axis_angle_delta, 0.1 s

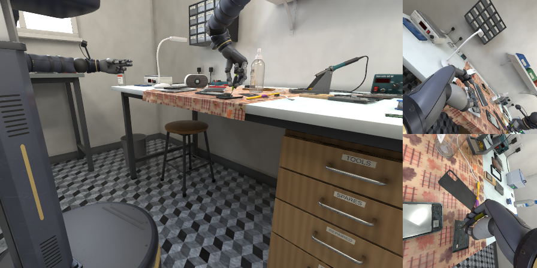R 488 -355 813, -30 -2 -95, 58 -79 -16, 5, tips 15 36 125, 24 57 126, 6 55 125, -10 41 61, -22 40 55. L 471 229 904, 29 -96 0, -96 -29 0, 35, tips 15 -22 124, 24 -72 125, 6 -72 125, -10 -40 66, -22 -39 59. Base. Camera -283 -670 856, 82 49 -29, 52 -86 0

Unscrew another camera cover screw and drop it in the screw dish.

right position: -0.1 0.0 -0.2; rotation: -0.38 -0.92 -0.11 0.2; gripper: 0.0; thumb: 0.1 0.3 -0.1; index: -0.1 -0.3 -0.1; middle: 0.0 -0.1 -0.1; ring: 0.0 -0.1 0.2; little: 0.0 0.0 0.1
left position: 0.0 0.0 0.0; gripper: 3.5; thumb: 0.0 0.0 0.0; index: 0.0 0.0 0.0; middle: 0.0 0.0 0.0; ring: 0.0 0.0 0.0; little: 0.0 0.0 -0.1
base: 0.0 0.0 0.0
